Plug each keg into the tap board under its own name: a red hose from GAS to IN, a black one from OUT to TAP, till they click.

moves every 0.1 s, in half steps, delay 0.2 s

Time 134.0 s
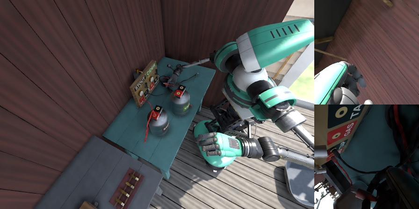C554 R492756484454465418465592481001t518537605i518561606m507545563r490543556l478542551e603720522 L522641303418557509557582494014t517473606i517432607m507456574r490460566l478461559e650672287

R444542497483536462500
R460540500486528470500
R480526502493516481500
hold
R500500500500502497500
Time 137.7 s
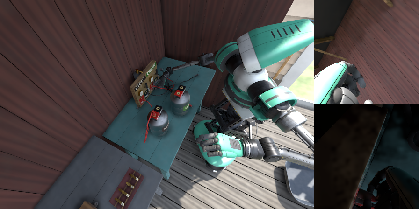C554 R461765492424475440489596474001t516537605i518562607m507545563r490543556l478542551e579721516 L523641302418557509556582494014t517473606i517432607m507456574r490460566l478461559e650672287

R491492511
R495494506
R499496502
R503496500
R503496500
hold
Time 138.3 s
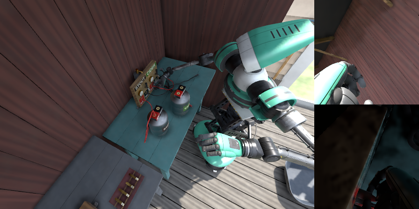C554 R462765492423475441488596475001t517537605i518562607m507545563r490543556l478542551e581721517 L522641303418557509556582494014t517473606i517432607m507456574r490460566l478461559e650672287

hold
hold
Rt502516490i503482490m500500503r500499502l500499501
Rt500503497i501494497m500499506r500498506l501499503
R500498500500500500500t500493502i499502500m500499510l501497506
Rt499491503i498503501m500499508l501498507
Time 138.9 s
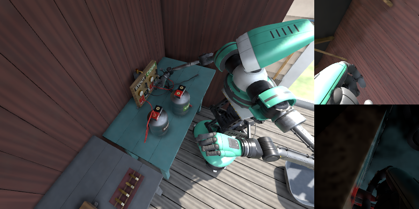C554 R462765492423475441488596475002t518537605i520562607m507544565r490541558l478541552e581721517 L522641303418557509557582494014t517473606i517432607m507456574r490460566l478461559e650672287

Rt499491503i499503501m500500506r500500502l500499506
Rt499496500i499502501r500500502l500500503
Rt500500499
R503500503r500500502
R516504519m499500501r500500502
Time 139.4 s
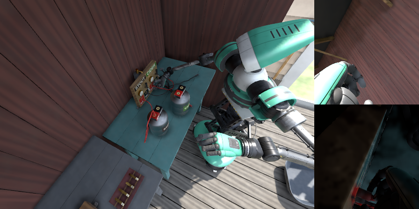C554 R462765492423475441488596475012t517528607i517566608m507543574r490541563l478539559e581721517 L522641303418557509556582494014t517473606i517432607m507456574r490460566l478461559e650672287

R535506533502498501500t500497499i500503499
R573492531506492508500t499494500i499506499r500500502e561482534
R600472515514484517500i499505499
R595454503523474528500
R571444495531464537500t500502500i500497500
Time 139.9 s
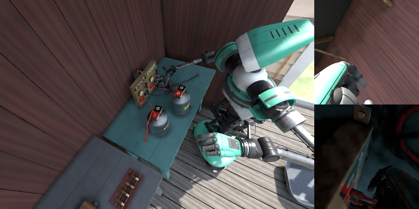C554 R475763498428474436484596479018t517524606i517571607m506543575r490540566l478539559e592717523 L522642303418557509557582494014t517473606i517432607m507456574r490460566l478461559e650672287

R546446495536458541500t500503499i500497499m501500499r500500499
R534458495535456543500t501511497i501491497m501500497r500500497l501500498
R530468496533454541500t500501500i500499500m501500500r501500500l501500500
R530474496530454542500t501505498i501494498m500500499r500500499l500500499
R528476495530454542500t500496501i499502502m500500502r500500502l500500501e482492503
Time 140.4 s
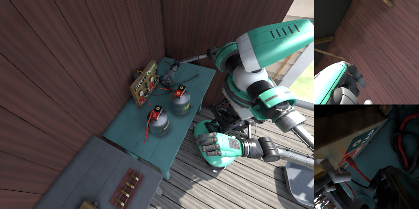C554 R489752496464478410456590495009t517530605i518565606m507543573r490540565l479539558e599714526 L522642303418557509557582494014t517473606i517432607m507456574r490460566l478461559e650672287

R529482493530456542500t500501500i500497500m499500500r499500500e482488506
R529484491533456541500t500497502i500503502m500500501r500500501e482490506
R531490492530454542500t500498501i500502501e485492503
R530492489530454542500
R530498489527454542500
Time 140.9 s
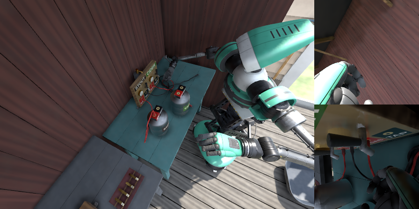C554 R499748494507499400428569494012t517528606i518567607m506543574r490540566l479539559e594712527 L522641303418557509557582494014t517473606i517432607m507456574r490460566l478461559e650672287

R530500486527454542500
R530504486527454542500
R531506485527454542500
R531510485527454542500
R531512482526454543500
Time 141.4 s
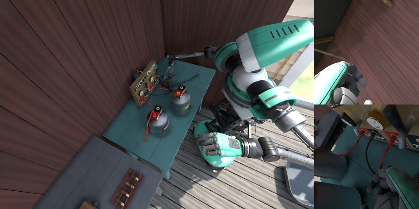C554 R508750491540531413413542475014t517526606i518567608m507543574r490540566l479539559e592711527 L522641303418557509557582494014t517473606i517432607m507456574r490460566l478461559e650672287

R533516480526454543500
R534520479526454543500
R535524475525454545500e519494506
R533526473525454545500
R533530473525456545500
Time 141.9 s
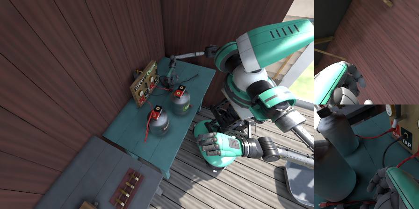C554 R517756487550566443417517447014t517526606i518567608m507543574r490540566l479539559e594710528 L522641303418557509557582494014t517473606i517432607m507456574r490460566l478461559e650672287

R533536473523456546500
R532542475522456545500
R528542477520462538500
R523536480514472530500
R515522489508484518500
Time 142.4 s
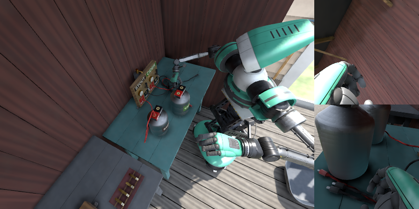C554 R524767482534591476439502421014t517526606i518567608m507543574r490540566l479539559e602712527 L522641303418557509557582494014t517473606i517432607m507456574r490460566l478461559e650672287

R505510497
hold
hold
R501502498498502499500t499497500i499503500
R504506498498504499500t499492501i499508500
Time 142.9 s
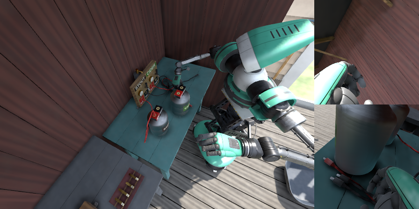C554 R526770481528594482445500417014t517526606i518567608m507543574r490540566l479539559e604713527 L522641303418557509557582494014t517473606i517432607m507456574r490460566l478461559e650672287

R508514497500506500500t498487504i498513504
R510518495500508500500t498486509i499513508
R508518494500510500500i499509508
R508518494498510499500
R508516494498508499500
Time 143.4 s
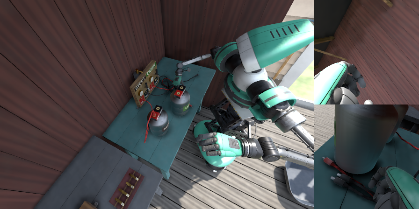C554 R527773479527594480440500420037t515511614i516583615m507543574r490540566l479539559e607714526 L522641303418557509557582494014t517473606i517432607m507456574r490460566l478461559e650672287

R507512495500506500500
R505508497
R503506500500502500500
R501504498
hold
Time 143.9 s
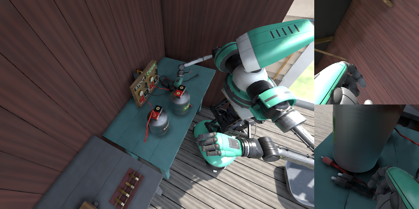C554 R529776478527594478436500423039t515510616i515584617m507543574r490540566l479539559e609715525 L522641303418557509557582494014t517473606i517432607m507456574r490460566l478461559e650672287

hold
hold
R503514497
R505530497
R505536497
R501530498
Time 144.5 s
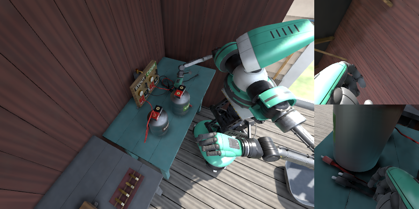C554 R529779478527594478436500423039t515510616i515584617m507543574r490540566l479539559e609716524 L522641303418557509557582494014t517473606i517432607m507456574r490460566l478461559e650672287

R500520500
R502512501
R506508508500496500500
R511506515500492500500
R515504526500486500500i499500500
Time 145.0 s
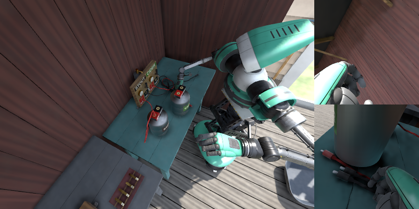C554 R529784478527594478437499422039t515510616i516584617m507543574r490540566l479539559e609718523 L522641303418557509556582494014t517473606i517432607m507456574r490460566l478461559e650672287

R518502537501478498500t500499500
R519502545501472498500
R517502551501466498500
R513502556501464498500
R509502557501464498500
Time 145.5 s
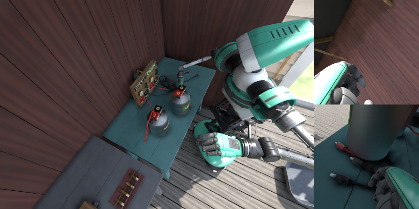C554 R533784487530594483453499412039t515510615i515585616m507543574r490540566l479539559e606716525 L522641302418557509556582494014t517473606i517432607m507456574r490460566l478461559e650672287

R504502556500466500500
R503500552500470500500i500498500
R500500543501476498500
R500500531501482498500t499498500
R498500517
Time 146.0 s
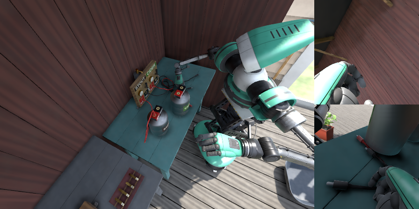C554 R535784500534594492478499402039t515510615i515585616m507543574r490540566l479539559e598713527 L522641303418557509557582494014t517473606i517432607m507456574r490460566l478461559e650672287

R499500507500496500500i500498500
hold
hold
Rt500501500
hold
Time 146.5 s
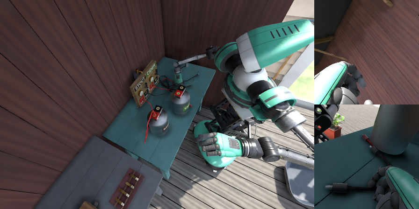C554 R534784502534594494483499401040t515508615i515584616m507543574r490540566l479539559e596713527 L522641303418557509556582494014t517473606i517432607m507456574r490460566l478461559e650672287

R502492504501496498500t500505493i500496493e492488506
R505470512504484493500t501510491i501491491
R513450516505470488500t502512492i502489493
R522438508504456483500t502511496i502490497
R528446492503450481500t501504499i500498499
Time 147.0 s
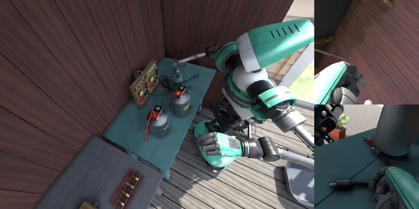C554 R536779504538592499493502400026t516518607i516575608m507543574r490540566l479539559e594708529 L522641303418557509556582494014t517473606i517432607m507456574r490460566l478461559e650672287

R526470472499456483500t500507498i501492497m500500498r500500498l500500499
R520492464495470488500t500499500i500497500m499500500r500499500l500500501
R511502475495486493500t501500500r500500501
Rt501500501m500500501r500500501l500500501
Rt501509498i502491497m500500499r500501499l501500498
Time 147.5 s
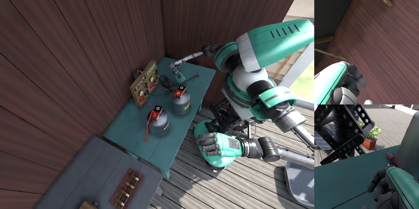C554 R541772500547588512525500403016t517524606i517567607m506543574r490540566l478539560e587707528 L522642302418557509557582494014t517473606i517432607m507456574r490460566l478461559e650672287

Rt500501500i500500501m500500501r500500499l501500500
R497498497502506501500t499494500i499507500r500500501
R486496488503518505500r500500501l500500501
R477494478504532511500i499507500
R465492467504548517500
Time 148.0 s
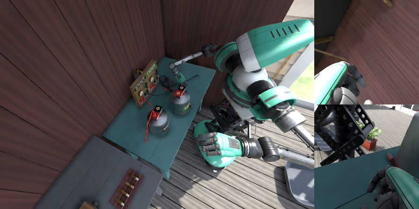C554 R541772499546588511520501402020t517522606i517571607m506543575r490540566l479539560e588707529 L522641303418557509557582494014t517473606i517432607m507456574r490460566l478461559e650672287

R459490462506556521500
R453490460506560524500
R451492458506562524500
R450494457505562522500
R450500457505560522500
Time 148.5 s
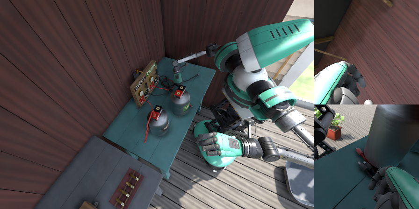C554 R530770489532595496472506404023t516520606i517573608m506543575r490540566l479539560e598709529 L522641303418557509556582494014t517473606i517432607m507456574r490460566l478461559e650672287

R450508460507560522500e539520488
R455520464506556521500e532518488
R464534469504542517500
R475538476502524510500
R486526485500510506500
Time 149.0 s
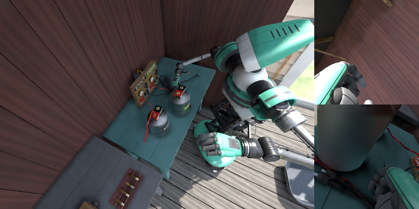C554 R517774479513599490430501428023t516520606i517574608m506543575r490540566l479539560e606714526 L522641303418557509556582494014t517473606i517432607m507456574r490460566l478461559e650672287

hold
hold
hold
hold
R500512497
R498526493
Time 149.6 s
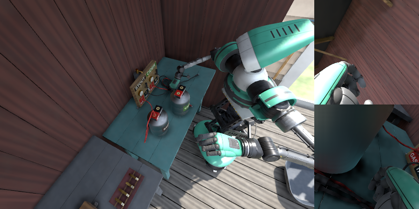C554 R515777477510599489427500432023t516520606i517574608m506543575r490540566l479539560e606716525 L522641303418557509557582494014t517473606i517432607m507456574r490460566l478461559e650672287

R498536493
R497536495
R500532497
R501522498
R500512500
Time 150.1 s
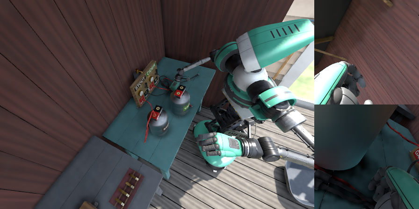C554 R515785476510599489427500431023t516520606i517574608m506543575r490540566l479539560e604719523 L522641303418557509557582494014t517473606i517432607m507456574r490460566l478461559e650672287

hold
hold
R500498500
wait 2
R500500500t501505500i501495500
R500504500
Ri500495500
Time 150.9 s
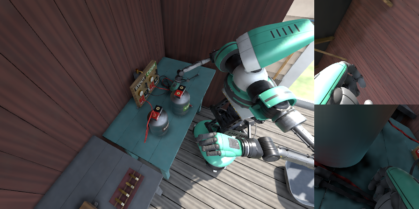C554 R515786476510599489427500431022t517521606i517573608m506543575r490540566l479539560e604719522 L522641303418557509557582494014t517473606i517432607m507456574r490460566l478461559e650672287

Rt500502500i500495500
R500500500t500501500i500495500
Rt500502500i501495500
Rt500503500i500495500
Rt500504500i500495500
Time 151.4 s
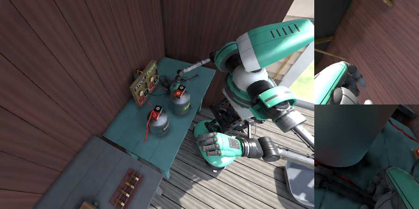C554 R515787476510599489427500431013t517526606i518565608m506543575r490540566l479539560e604720522 L522641303418557509557582494014t517473606i517432607m507456574r490460566l478461559e650672287

Rt500504500i500495500
Rt500504500i500495500m500501500
Rt500503500i500495500
Rt501503500i501495500
Rt500504500i501494500
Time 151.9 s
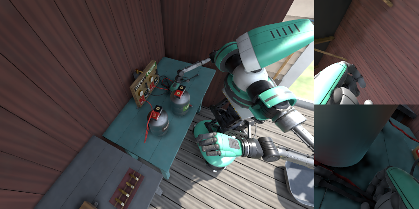C554 R515787476510599489427500431005t517531606i518559608m506543574r490540566l479539560e604720522 L522641303418557509557582494014t517473606i517432607m507456574r490460566l478461559e650672287

R502502501t500504500i501494499
R503504500i500498499
Rt500505497i501494496m500500499r500500499l500500499
R503504500t501510495i502490494m500500497r500500497l500500497
Rt502513493i503486492l501500497
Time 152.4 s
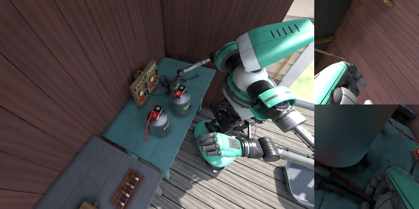C554 R515787476509599489427500432003t517533607i518558609m506544574r490540566l479539560e604720522 L522641303418557509556582494014t517473606i517432607m507456574r490460566l478461559e650672287

Rm500500497r500500497
Rt501512494m500500497r500500497l501501497
Rm500500497
Rm500500497r500500497
Rm500500497r500500497l500500498
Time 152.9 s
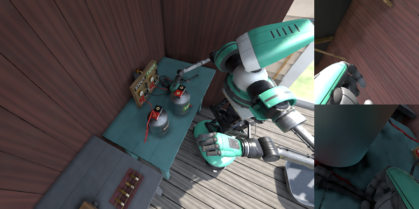C554 R515787476509599489427500431001t518534606i518556608m506544569r490540561l479540555e604720522 L522641303418557509557582494014t517473606i517432607m507456574r490460566l478461559e650672287

R503500503501498498500t501515492i503484491m500500497l500500498
R508496509501494498500t502516491i504484490m500500497r500501497l500500498
R516496519500488500500m500500497l500501498
R522496529500482500500i503483489
R530498539500476500500t501512493i503487492m500501498r499501499
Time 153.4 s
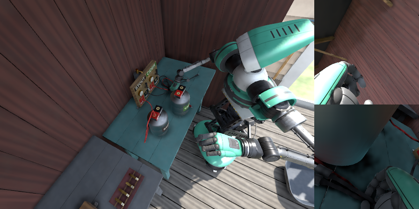C554 R516786477510599490430500428001t518534607i518556609m506544565r490541558l479540552e605718523 L522642303418557509557582494014t517473606i517432607m507456574r490460566l478461559e650672287

R533498547500470500500t500508496i502491495m500501498r499501499l500501499
R538500551500466500500
R537498552501466498500r500501499
R534498553501466498500
R530500552500468500500r500501499
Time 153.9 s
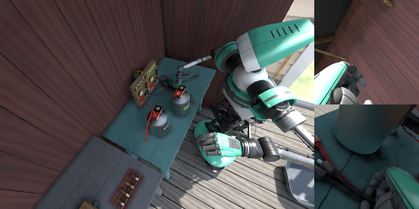C554 R525786489512599493451500413002t518533607i519556609m506545562r490542556l478542551e607714525 L522641303418557509557582494014t517473606i517432607m507456574r490460566l478461559e650672287

R525500548500472500500
R520500544500476497500
R514500536501482498500
R509500523501488498500
R507500514
